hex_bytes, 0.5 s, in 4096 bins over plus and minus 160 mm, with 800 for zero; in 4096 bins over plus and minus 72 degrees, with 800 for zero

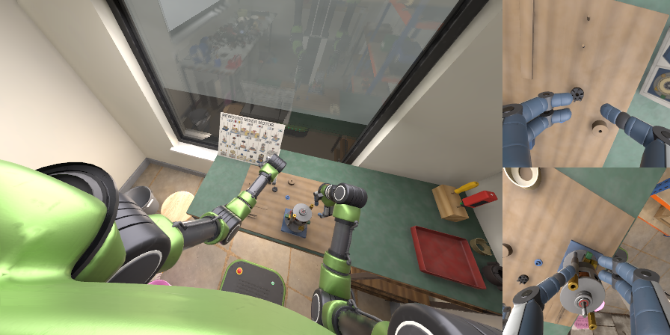R 311 736 283, 3 99 -10, 25 -10 -96, 33, tips 0 -24 145, 12 26 146, -12 25 146. L 121 838 505, 0 100 -3, 17 3 98, 35, tips 0 27 130, 12 -26 131, -12 -26 131. Base. Camera 947, 0 82 57, 100 0 0

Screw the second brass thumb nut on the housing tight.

7166E57F87FB84E579CCA80083C8008007CE7FF8007CE7FF8007FF800800800800B85800800800800800800800800800800800800
